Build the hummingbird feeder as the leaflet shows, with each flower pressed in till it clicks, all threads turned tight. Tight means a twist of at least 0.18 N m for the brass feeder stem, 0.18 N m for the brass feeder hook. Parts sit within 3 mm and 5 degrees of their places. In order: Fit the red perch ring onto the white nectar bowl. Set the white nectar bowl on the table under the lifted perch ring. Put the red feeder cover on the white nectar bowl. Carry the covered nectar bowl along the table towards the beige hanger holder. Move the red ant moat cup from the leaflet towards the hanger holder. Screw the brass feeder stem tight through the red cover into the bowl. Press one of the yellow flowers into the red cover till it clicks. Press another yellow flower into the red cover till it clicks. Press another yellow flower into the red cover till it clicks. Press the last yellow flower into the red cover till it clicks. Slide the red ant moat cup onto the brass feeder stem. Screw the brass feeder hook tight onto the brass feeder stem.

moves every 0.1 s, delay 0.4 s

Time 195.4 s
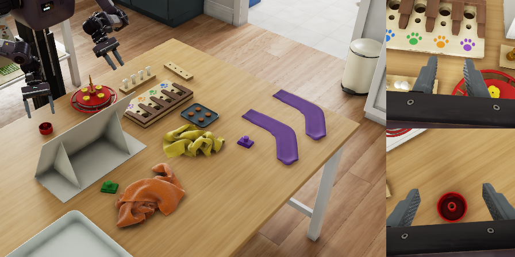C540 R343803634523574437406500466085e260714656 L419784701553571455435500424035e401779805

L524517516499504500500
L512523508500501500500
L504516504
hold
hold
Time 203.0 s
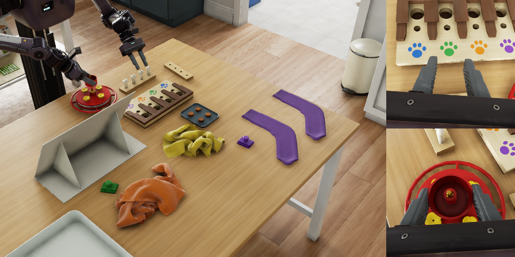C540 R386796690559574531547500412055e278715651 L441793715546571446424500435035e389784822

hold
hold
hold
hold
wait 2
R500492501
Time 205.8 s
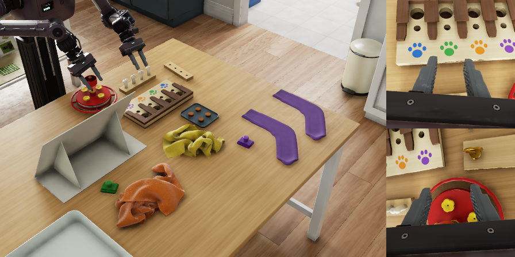C540 R396787668542590491428527436052e298708651 L441793715546571446424500435035e388784822

R505508486509531508500
R505508486509531508500e533498514
R504508486509531508500e536489518
R505508486508529508500e535492520
R504514490506522506500e529504517
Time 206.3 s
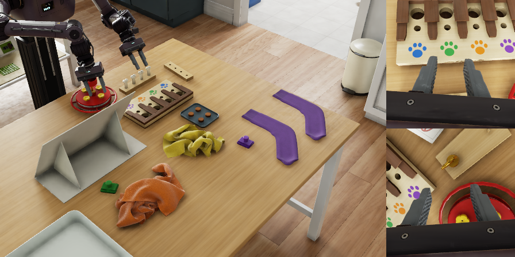C540 R399792659520597488402519493052e314709655 L441793715546571446424500435035e388784822

R502519494503514503500
R500514497501507501500
hold
hold
hold
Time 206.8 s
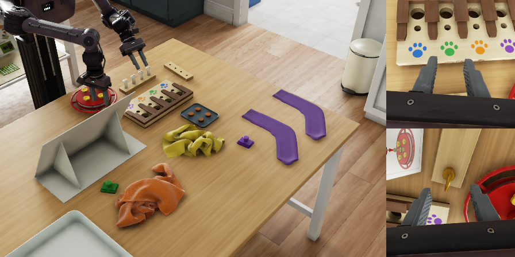C540 R402798652501600499412502547052e331708663 L441793715546571446424500435035e388784822

hold
hold
R498500500
hold
hold
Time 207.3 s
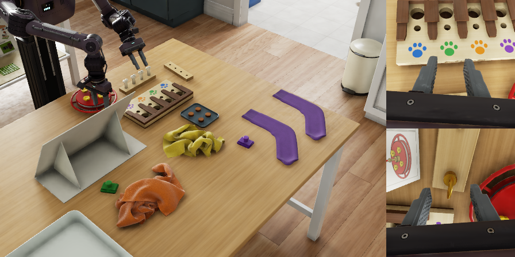C540 R402802651500600499415500552052e332710664 L441793715546571446424500435035e388784822

hold
R502509504
R504519507501500500500
R503526506
R501528503
R499527502
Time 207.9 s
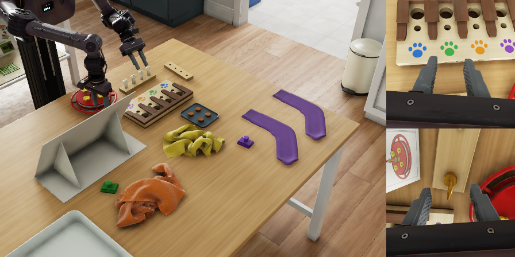C540 R402802651500600499415500552052e332710664 L441793715546571446424500435035e388784822

R498525501
R498519501
R499513501
R499506500
hold
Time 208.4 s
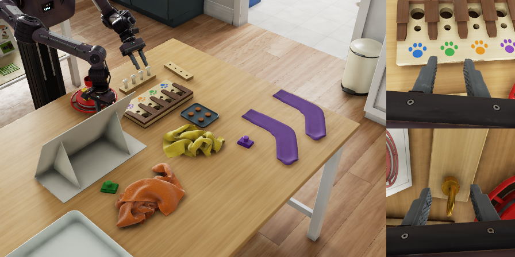C540 R404817653500600500415499552052e336718667 L441793715546571446424500435035e388784822

hold
R498499501500500500460
R498499501500500500460
R499499501500500500460
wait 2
R498499501500500500462
hold
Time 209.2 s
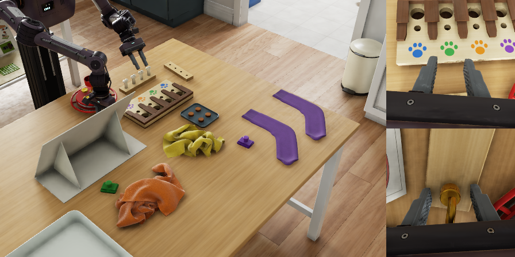C540 R404822653500600500415500552052e337723668 L441793715546571446424500435035e388784822

hold
hold
hold
hold
hold
hold
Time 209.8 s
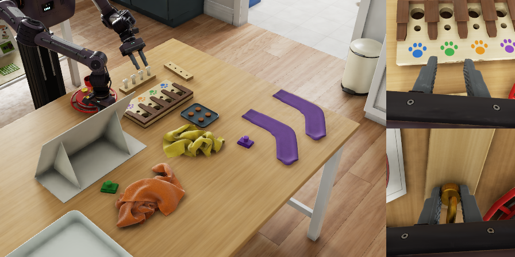C540 R404822653500600501415499552025e337723668 L441793715546571446424500435035e388784822

hold
hold
R498498501
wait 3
R498491500 L490487497498505499537
R498481500 L480477494496511499500
R498466501 L465488490493519499500e481507497
R498454501500499500500 L451506485491526498500e489501521
R498451503500498500500e497471498 L445513484489529497500e492498529
R498454505500496500500e498467501 L444514485488529498500e492498522
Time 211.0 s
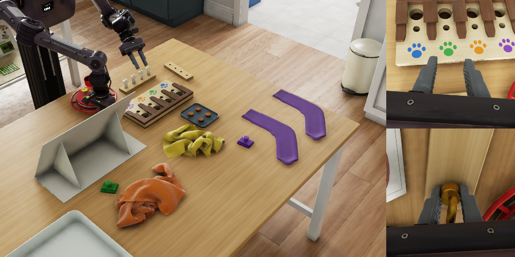C540 R404821653500600500415499552025e337722668 L440791715544570444422499437035e387785821

R495461508500491501500e497471501 L444515486489529498500e494498514
R493469512500485501500e495474501 L444515486489530498500e498499506
R490478517500478500500e493475501 L445515486489529498500e502500499
R488484521500473500500e491480500 L450517489490526498500e504501495
R487488523500470500500e491485499 L466523494493518499500e502501495
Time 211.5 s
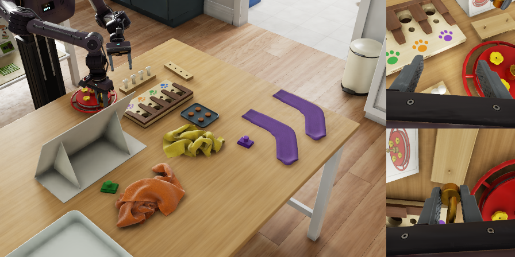C540 R403799654500600500413500549025e333707665 L415792707515557419402495479072e379786829

R487490524501469500500e492487499 L483527498496509499500
R487491525501469500500 L494519500
R487491526500469500500 L498507501500501500500
R487490525500468500500 L499500501
R486490525500468500500
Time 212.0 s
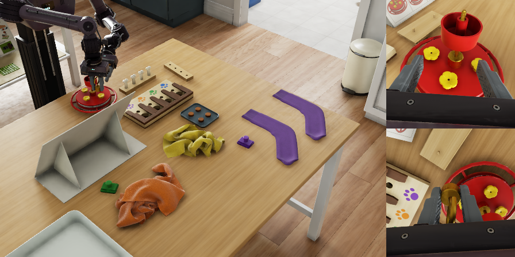C540 R398787663500600499400500507025e327694664 L389802700475542412404500527072e378786829

R486491525501469500500
R487491525501469500500
R487491525500469500500
R488493524500470500500
R490502518500477500500
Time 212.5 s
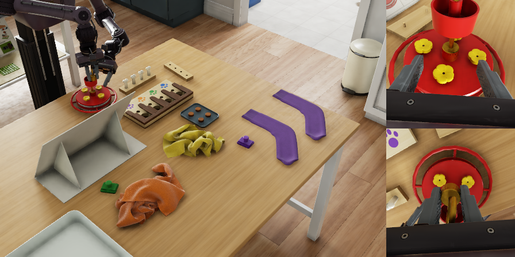C540 R391782676500600500414500449025e322687664 L387807700473541413405500530072e378786829

R493512511500486501500
R497511505
R499504502500499500500
R499499501500500499500
hold
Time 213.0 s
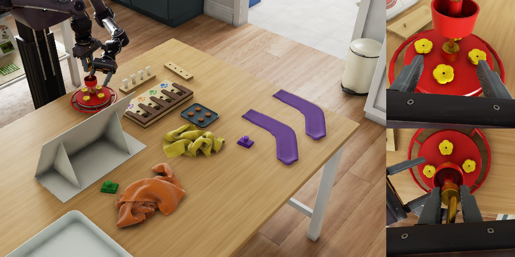C540 R385780689500600500454500411025e319683665 L387807700473541413405500530072e378786829

hold
hold
R500499500 L499500500
R500500500
hold
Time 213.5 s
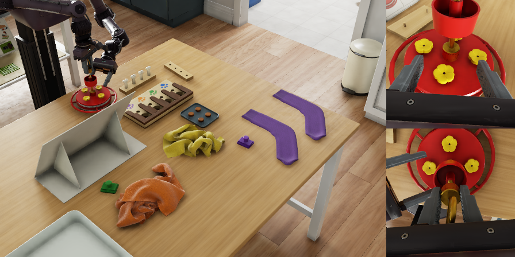C540 R384783690500600500459500409025e320684664 L388807700473541413405500530072e378786829

R499499500
hold
hold
R500502501 L499502500
R500505501 L499505500
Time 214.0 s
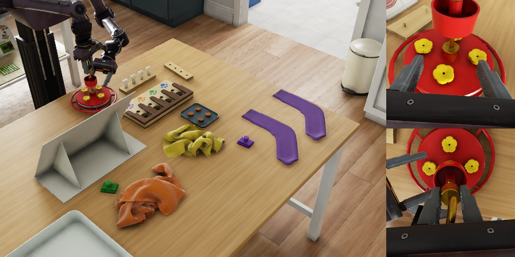C540 R384783690500600500459500409025e320684664 L387807699473541413405500530072e378786829

R499508501 L500505500
R499508501 L500505501
R499508501 L499505501500501500500
R499507501 L499506501
R499504501 L500507500
L499509500e505499500
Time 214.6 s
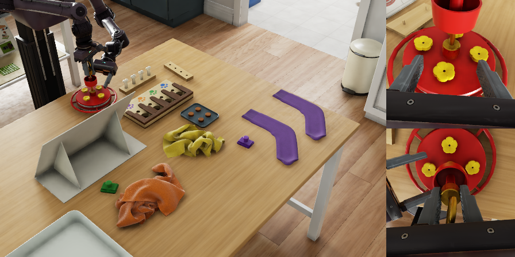C540 R384786690500600500458500409025e321685664 L388809699473541413405500530072e377786829

L499509501e508498502
L500512502e507498502
L500513502e504500500
Le502500500
L499513503
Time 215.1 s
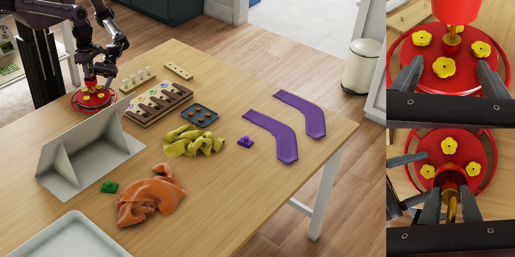C540 R384788690500600500458500409025e322687664 L387812699472540413405500531072e378786829

hold
R499501501501503500500 L499513503504500499500
R499501501501521500500
R499501501500540500500
R499501501500549500500e500510496
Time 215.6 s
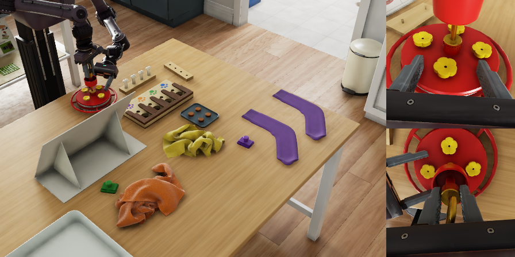C540 R384788690500600500458500409025e322687664 L388812699472537412405500531072e380785830

R499501500501551500500
R499501500500551500500
R499501500500551500500
R499501500500551500500e500503499
R499501500500551500500e501496502
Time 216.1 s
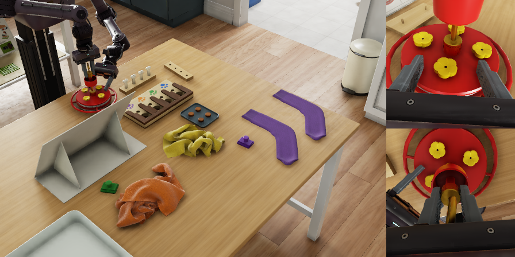C540 R384788690500600500415500448025e322690663 L388812699472537412405500531072e380785830

R499501500500551500500
R499500500500551500500e501501500
R499500500500551500500e501499501
R499500501500551500500e501502500
R499500500500551500500e501499501
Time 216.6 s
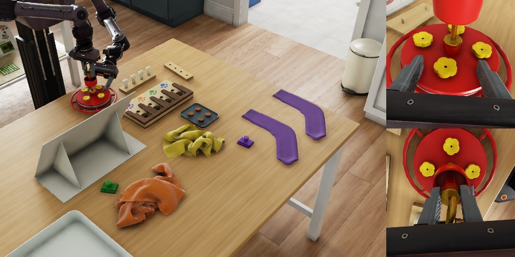C540 R384788690500600500409500541025e322693661 L388812699472537412405500531072e380785830

R499500500500550500500
R499500501500551500500e501501500
R499500500500551500500e501498501
R499500501500550500500
R499500501500547500500e500507498
